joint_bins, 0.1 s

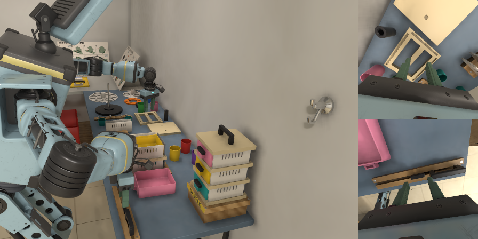R joints 106 80 -111 139 70 -74 62, 295 -329 70, 0 0 -100, 0 -100 0, 48. L joints 94 48 -78 65 80 -85 -46, 586 418 83, 0 0 -100, -89 -45 0, 40. Torso joints 452. Base. Camera 144 -1156 738, 34 85 -40, 94 -35 6

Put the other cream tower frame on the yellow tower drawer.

128 128 128 128 128 128 128 111 128 127 128 127 128 128 113 92 128 128 128 128
